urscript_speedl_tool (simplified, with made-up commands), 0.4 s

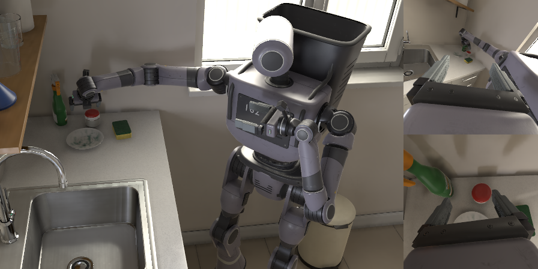R -435 1112 1751, -22 78 59, 94 1 33, 94. L 184 889 1378, -86 7 51, 50 -12 86, 94. Camera 1229, 2 58 82, 100 -4 0

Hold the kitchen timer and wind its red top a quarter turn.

right: speedl(in_tool([0.003, 0.058, 0.042, -0.30, -0.06, 0.36]), a=5)
right: rq_move(0)
left: speedl(in_tool([0.000, 0.000, 0.000, 0.00, 0.00, 0.00]), a=5)
left: rq_move(0)
